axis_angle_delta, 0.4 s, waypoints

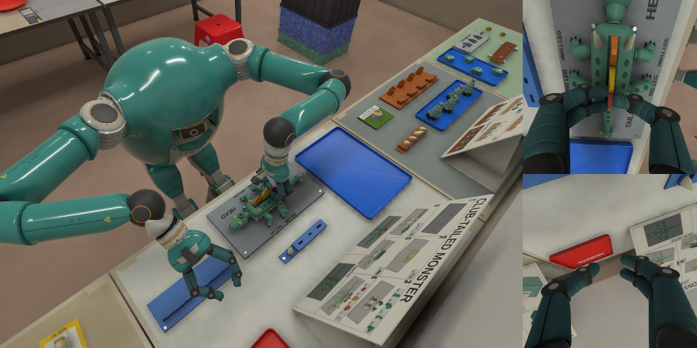R 612 -236 132, 74 19 -64, 3 95 31, 29, tips 0 -23 146, 12 23 146, -12 22 146. L 467 41 60, 1 -2 -100, -100 -1 -1, 1, tips 0 9 129, 12 -8 131, -12 -9 130. Base. Camera 795 -324 777, -44 42 -79, 67 74 3

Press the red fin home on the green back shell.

right position: 0.0 0.0 0.0; gripper: 2.9; thumb: 0.0 0.0 0.0; index: 0.0 0.0 0.0; middle: 0.0 0.0 0.0
left position: -0.1 0.0 0.3; rotation: -0.48 -0.86 0.16 0.2; gripper: 0.4; thumb: 0.0 0.2 0.0; index: 0.0 -0.2 0.0; middle: 0.0 -0.2 0.0
